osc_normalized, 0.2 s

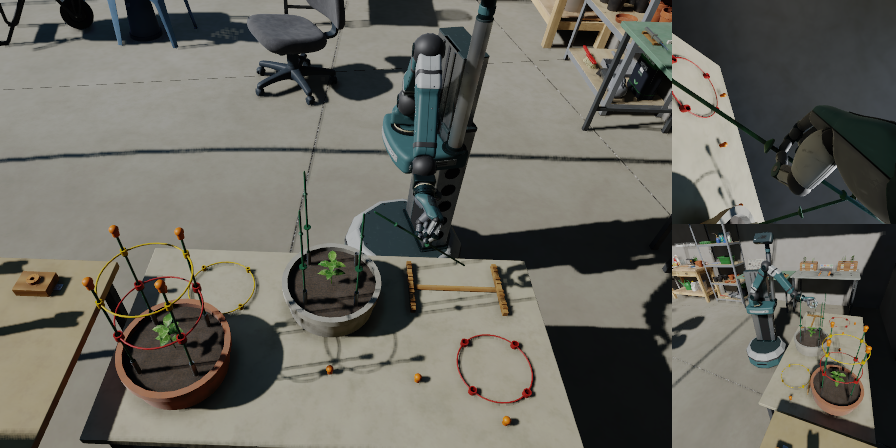R 225 636 903, 46 50 -73, -22 86 46, 0, tips 18 37 106, 19 52 108, 6 45 63. Base. Camera 664 1487 1911, -15 -69 -71, -98 20 2

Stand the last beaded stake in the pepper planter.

[0.172, -0.090, 0.161, -0.014, -0.221, 0.003, 0.99, 0.000, 0.000, 0.000, 0.000, 0.000, 0.000, 0.000, 0.000, 0.000, 0.000, 0.000, 0.000]
